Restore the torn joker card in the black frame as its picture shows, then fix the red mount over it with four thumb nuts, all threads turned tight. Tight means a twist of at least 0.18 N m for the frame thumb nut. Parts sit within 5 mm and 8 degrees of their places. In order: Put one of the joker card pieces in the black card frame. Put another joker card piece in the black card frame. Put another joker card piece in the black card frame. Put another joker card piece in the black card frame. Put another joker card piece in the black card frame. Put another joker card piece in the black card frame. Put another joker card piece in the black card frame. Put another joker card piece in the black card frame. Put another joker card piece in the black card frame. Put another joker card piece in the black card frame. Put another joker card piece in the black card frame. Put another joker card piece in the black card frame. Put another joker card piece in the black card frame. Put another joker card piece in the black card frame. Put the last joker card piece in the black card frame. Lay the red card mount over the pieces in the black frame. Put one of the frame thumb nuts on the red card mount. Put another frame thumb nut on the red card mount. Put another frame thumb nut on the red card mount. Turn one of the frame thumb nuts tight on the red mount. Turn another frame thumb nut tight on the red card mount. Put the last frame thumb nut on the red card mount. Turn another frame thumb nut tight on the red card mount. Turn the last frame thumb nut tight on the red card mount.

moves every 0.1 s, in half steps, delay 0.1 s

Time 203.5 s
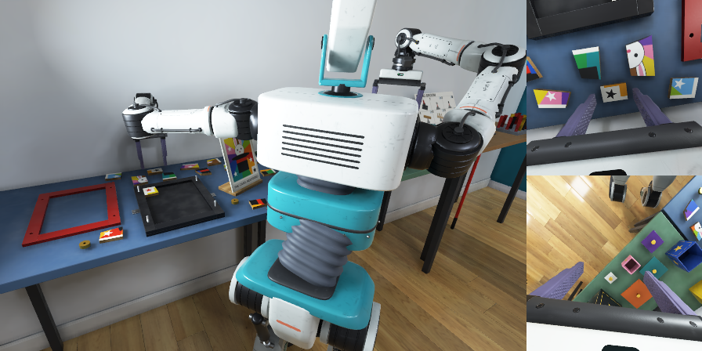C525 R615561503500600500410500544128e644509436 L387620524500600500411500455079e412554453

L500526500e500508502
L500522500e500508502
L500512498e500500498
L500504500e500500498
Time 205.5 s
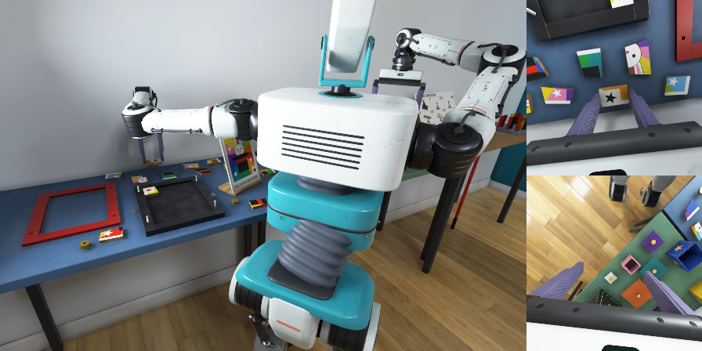C525 R615561503500600500410500544128e644509436 L387613524500600500411500455058e411553453

hold
L500500500
B500500503
B500500509
B500500517
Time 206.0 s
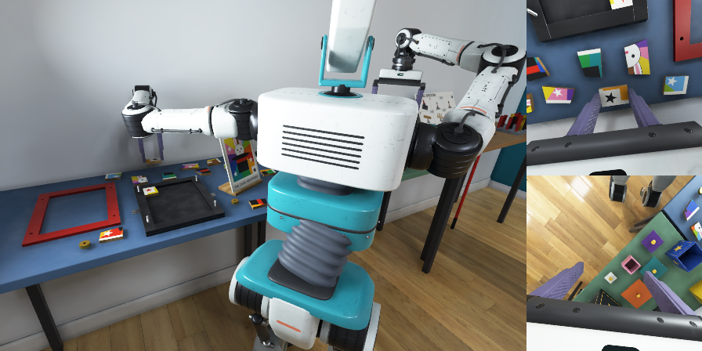C525 R615561504500600500410500544128e644509436 L387613523500600500411500455058e411553452

B500500524
R498500500 B500500530
L498500498 B500500535
B500500542
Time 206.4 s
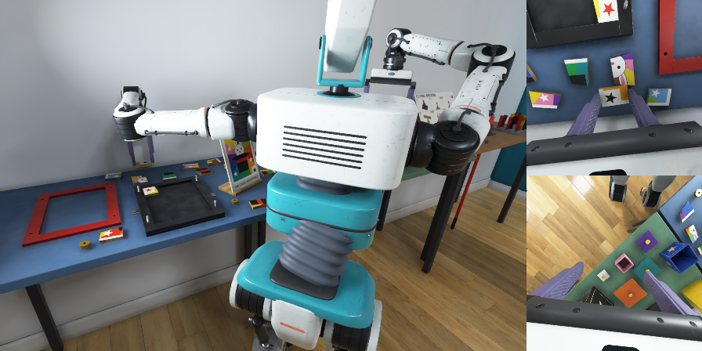C525 R608561509500600500407500537128e642509444 L379613513500600500414500449058e408553444

B500500548
B500500553
B500500558
R498500502 B500500563
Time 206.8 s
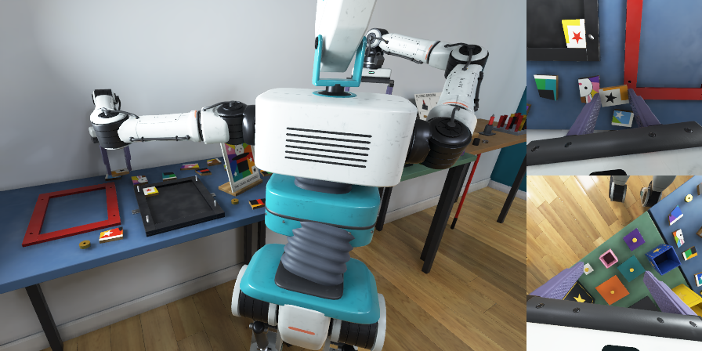C525 R592561518500600500403500524128e635509458 L365613489500600500422500437058e404553425

L500500498 B500500567
B500500571
B500500575
B500500578
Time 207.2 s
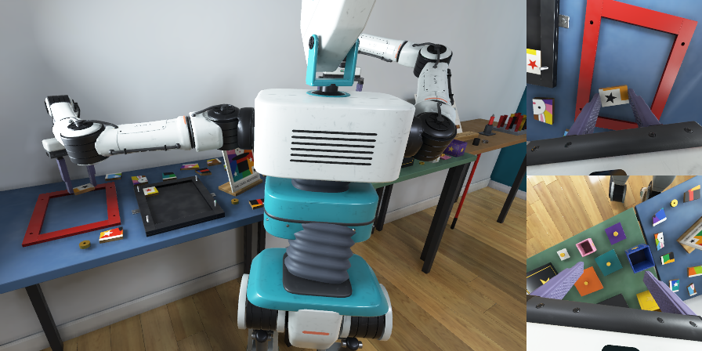C525 R567561527500600500400500504128e621509477 L351613452500600500436500423058e402553397

L498500499 B500500580
B500500581
B500500583
B500500584
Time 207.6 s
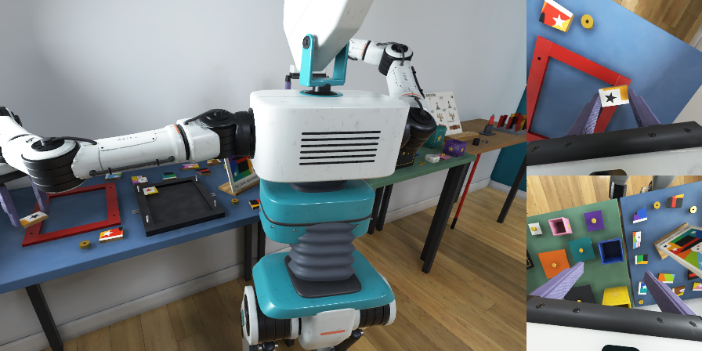C525 R537561531500600500402500479128e601509495 L345613406500600500457500410058e408553365

L501500498 B500500584
B500500583
B500500582
B500500581
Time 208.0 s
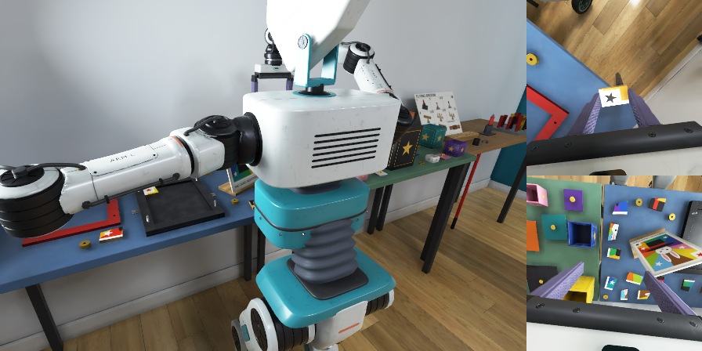C525 R504561526500600500411500455128e575509509 L350613357500600500481500402058e422553334

B500500579
B500500577
B500500574
B500500570
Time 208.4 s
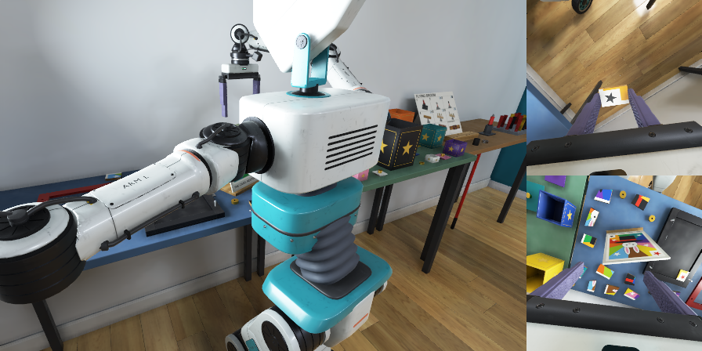C525 R476561515500600500424500435128e549509515 L367613313500600500506500400058e442553308

B500500566
L499500503 B500500561
B500500557
B500500552
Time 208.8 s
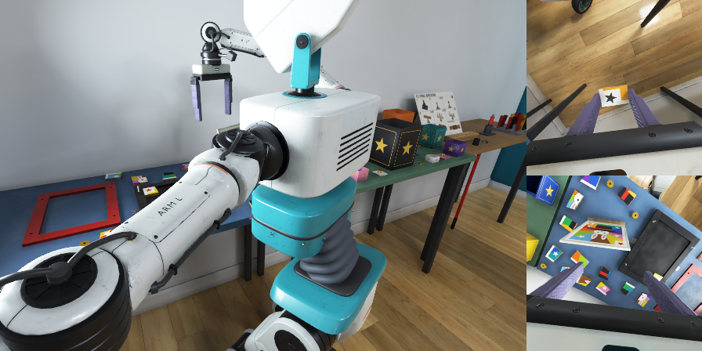C525 R454561500500600500439500421128e526509515 L389613281500600500526501403058e463553291

B500500546
R502500501 B500500539
L498500501 B500500534
B500500528
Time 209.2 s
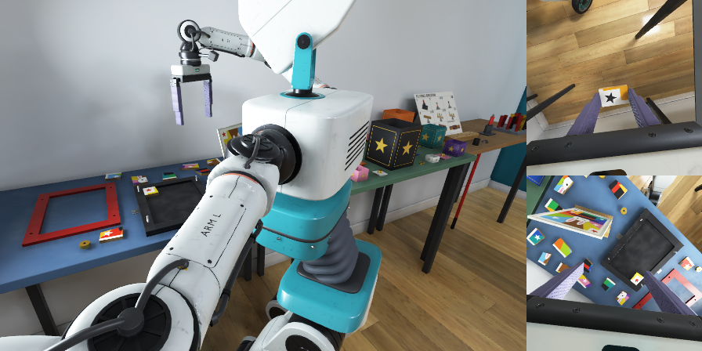C525 R441561487500600500451500413128e510509512 L408613261500600500539501408058e480553281

B500500521
L500500502 B500500514
R500500502 L498500502 B500500507
hold
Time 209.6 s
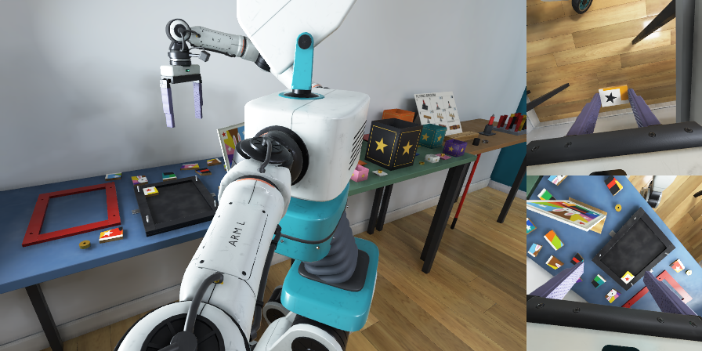C525 R436561481500600500457500410128e503509510 L418613253500600500545500411058e488553278

R500500502
hold
hold
hold
